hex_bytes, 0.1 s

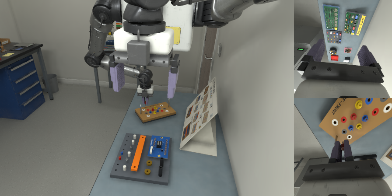R -8 660 1109, 0 100 0, 99 0 -15, 11. L -4 173 351, 0 100 0, 97 0 -24, 94. Base. Camera 779, 0 50 87, 100 0 0

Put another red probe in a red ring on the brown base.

88781A88B800800800EE1800800800800800800000800800800
